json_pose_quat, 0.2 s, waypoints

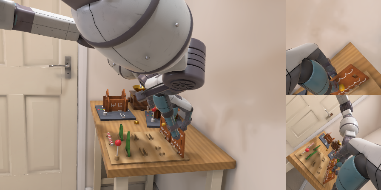R 635 -261 260, 33 34 -88, -12 94 32, 119, tips 21 -14 152, 30 130 154, 6 130 155. L 821 38 109, 10 20 -97, -100 4 -9, 3, tips 21 -45 153, 29 -68 155, 6 -69 154. Base. Camera 371 -930 480, 28 93 -22, 96 -27 6
{"right": {"position": [0.635, -0.261, 0.260], "rotation": [0.174, -0.029, 0.969, 0.170], "gripper": 0.119, "thumb": [0.021, -0.014, 0.152], "index": [0.030, 0.130, 0.154], "middle": [0.006, 0.130, 0.155]}, "left": {"position": [0.821, 0.038, 0.109], "rotation": [0.105, -0.690, 0.715, 0.040], "gripper": 0.003, "thumb": [0.021, -0.045, 0.153], "index": [0.029, -0.068, 0.155], "middle": [0.006, -0.069, 0.154]}, "base": [0.000, 0.000, 0.000]}

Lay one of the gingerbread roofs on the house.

{"left": {"position": [0.820, 0.038, 0.178], "rotation": [0.103, -0.692, 0.714, 0.043], "gripper": 0.000, "thumb": [0.022, -0.055, 0.150], "index": [0.029, -0.061, 0.152], "middle": [0.006, -0.067, 0.153]}, "base": [0.000, 0.000, 0.001]}
